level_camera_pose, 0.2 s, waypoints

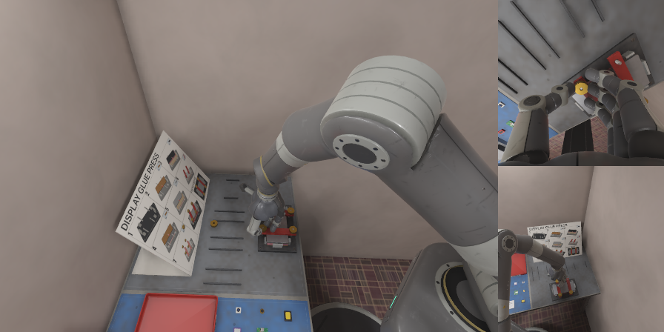R 70 738 460, 0 100 0, 66 0 75, 21, tips 0 -23 175, 30 16 177, 0 22 179, -30 18 177. Base. Camera 810, 2 70 72, 100 -3 0
R518684365500600500566500575021t500500500i500500500m500500500r500500500 B500500500

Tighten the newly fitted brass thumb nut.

R518685365500600500594500534007t500508497m500491498
